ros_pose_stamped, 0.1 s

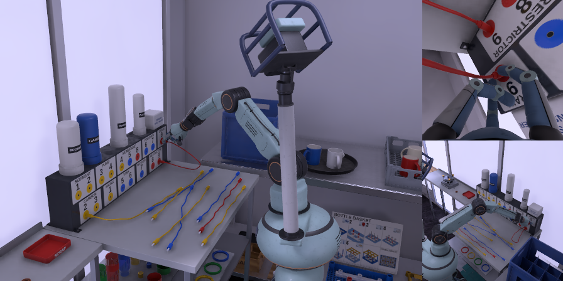R 687 -367 140, 71 -15 -69, 70 15 70, 28, tips 0 28 102, 16 9 146, -17 9 146. Base. Camera -283 1545 889, 33 -88 -33, -93 -36 2
pose: {position: {x: 0.6874, y: -0.3666, z: 0.1399}, orientation: {x: 0.621, y: 0.676, z: 0.201, w: 0.341}}
gripper: {position: 0.0283}
thumb: {thumb_x: 0.0000, thumb_y: 0.0284, thumb_z: 0.1023}
index: {index_x: 0.0163, index_y: 0.0094, index_z: 0.1462}
middle: {middle_x: -0.0168, middle_y: 0.0092, middle_z: 0.1463}
base: {forward: 0.0000, left: 0.0000, turn_left: 0.000}

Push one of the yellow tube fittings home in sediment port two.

pose: {position: {x: 0.6727, y: -0.3565, z: 0.1646}, orientation: {x: 0.642, y: 0.666, z: 0.191, w: 0.328}}
thumb: {thumb_x: 0.0000, thumb_y: 0.0283, thumb_z: 0.1024}
index: {index_x: 0.0160, index_y: 0.0090, index_z: 0.1462}
middle: {middle_x: -0.0165, middle_y: 0.0093, middle_z: 0.1459}
base: {forward: 0.0001, left: 0.0000, turn_left: 0.000}
